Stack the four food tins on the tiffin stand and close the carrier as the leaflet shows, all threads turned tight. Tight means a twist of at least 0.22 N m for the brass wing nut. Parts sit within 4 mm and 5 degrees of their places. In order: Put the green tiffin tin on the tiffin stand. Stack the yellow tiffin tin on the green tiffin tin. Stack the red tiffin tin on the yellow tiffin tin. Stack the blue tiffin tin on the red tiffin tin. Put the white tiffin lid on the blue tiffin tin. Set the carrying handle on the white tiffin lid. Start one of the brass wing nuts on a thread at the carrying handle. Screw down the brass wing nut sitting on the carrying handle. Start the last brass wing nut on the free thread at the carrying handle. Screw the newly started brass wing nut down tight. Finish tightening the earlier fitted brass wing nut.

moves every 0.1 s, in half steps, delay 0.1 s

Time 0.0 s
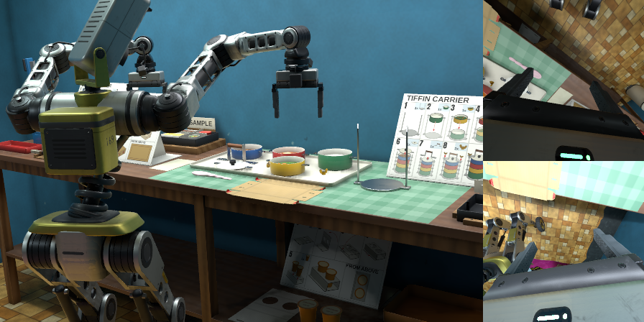C514 R536577673500600500598500478110e483532721 L419581762500600500402500522110e347533755

hold
R500494500 L500494500
R500480500e500482500 L500480500e500482500
R500464500e500464500 L500464500e500464500
R500454500e500454500 L500454500e500454500
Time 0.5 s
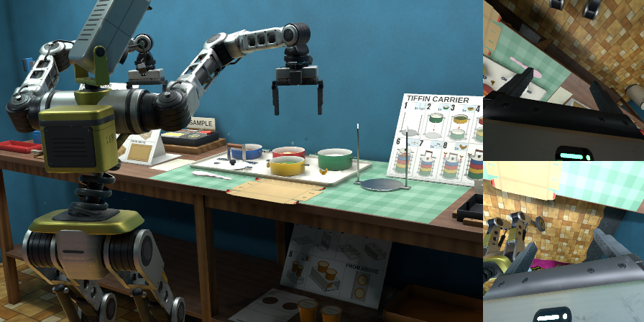C514 R536573673500600500598500478110e483528721 L419577762500600500402500522110e348529754

R500456500e500456500 L500456500e500456500
R500462500e500460500 L500462500e500460502
R500478500e500472502 L500478500e500472502
hold
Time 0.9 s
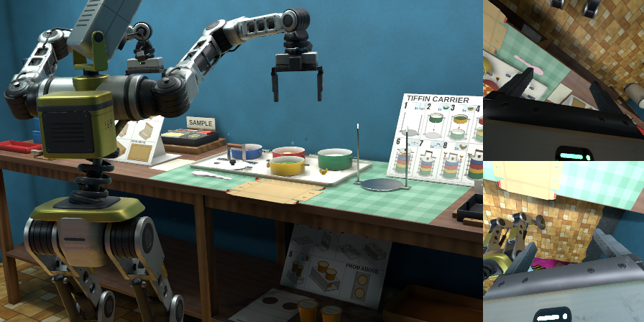C514 R536565673500600500598500478110e483521721 L419569762500600500402500522110e348522754

hold
hold
hold
hold
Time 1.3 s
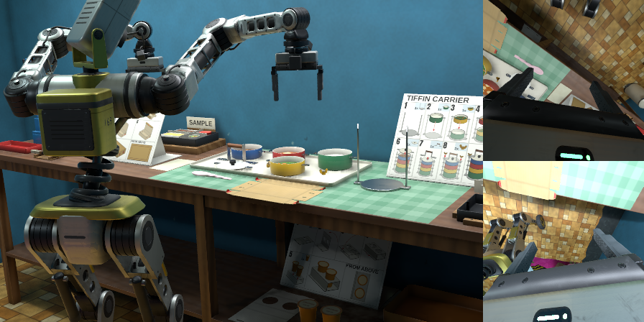C514 R536565673500600500598500478110e483520721 L419569762500600500402500522110e347521755

B498500497
B492500487
B482500474
R501500494 L501498496 B473501460
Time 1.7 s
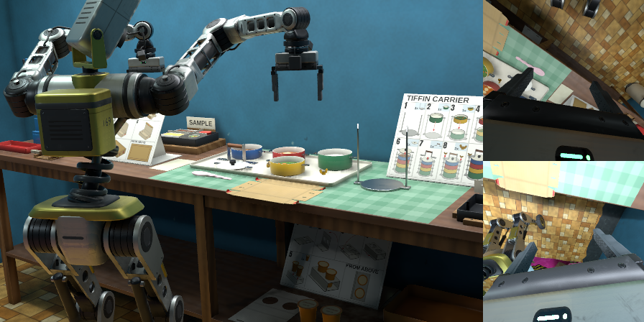C514 R536565668500600500597500476110e484520719 L421569760500600500403500524110e348521754

R500500492 B465502448
B459502439
L500500498 B454503432
B451503427
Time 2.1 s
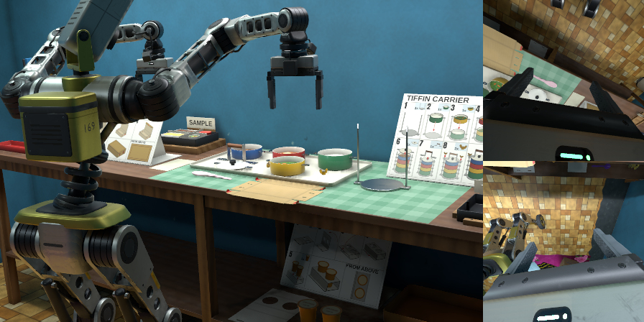C514 R530565629500600500592500460110e487520691 L431569739500600500408500540110e358521746

B450504424
L500498500 B451504425
B453503429
B457502436
